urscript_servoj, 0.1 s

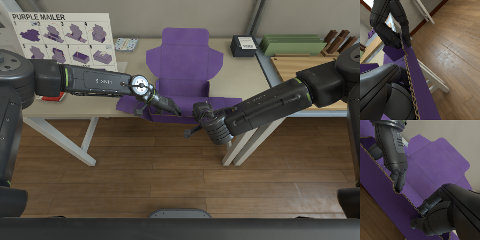R joints 97 29 -129 126 17 -70 116, 471 -61 880, 24 4 -97, 96 17 24, 0, tips 14 35 105, 18 45 106, 3 43 104, -10 41 102, -22 38 92. L joints 93 29 -125 89 -48 29 121, 500 50 835, 1 0 -100, -4 100 -1, 53, tips 12 -7 105, 17 -72 106, 4 -72 105, -10 -72 102, -23 -74 92. Torso joints 713. Base. Head 0 55. Camera 126 0 1372, 56 0 -83, 0 -100 0
servoj([1.6996, 0.5116, -2.2529, 2.2037, 0.2956, -1.2242, 2.0218]) # right
rq_move(255) # right
set_thumb([0.014, 0.035, 0.105]) # right
set_index([0.018, 0.045, 0.106]) # right
set_middle([0.003, 0.043, 0.104]) # right
set_ring([-0.010, 0.041, 0.102]) # right
set_little([-0.022, 0.038, 0.092]) # right
servoj([1.6192, 0.5119, -2.1746, 1.5529, -0.8430, 0.4995, 2.1034]) # left
rq_move(89) # left
set_thumb([0.012, -0.007, 0.105]) # left
set_index([0.017, -0.072, 0.106]) # left
set_middle([0.004, -0.072, 0.105]) # left
set_ring([-0.010, -0.072, 0.102]) # left
set_little([-0.023, -0.074, 0.092]) # left
set_torso([0.713])
set_base([0.000, 0.000, 0.0000])
set_head([0.0029, 0.9685])

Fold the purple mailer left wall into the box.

servoj([1.7103, 0.5299, -2.2625, 2.2072, 0.2771, -1.1766, 1.9949]) # right
set_thumb([0.015, 0.069, 0.085]) # right
set_index([0.015, 0.018, 0.091]) # right
set_middle([0.004, 0.037, 0.100]) # right
set_ring([-0.010, 0.040, 0.101]) # right
set_little([-0.022, 0.038, 0.091]) # right
servoj([1.6473, 0.5087, -2.2197, 1.5901, -0.8578, 0.4461, 2.1692]) # left
rq_move(90) # left
set_thumb([0.013, -0.007, 0.105]) # left
set_index([0.018, -0.071, 0.105]) # left
set_middle([0.003, -0.072, 0.106]) # left
set_ring([-0.010, -0.073, 0.102]) # left
set_base([0.000, 0.000, -0.0004])
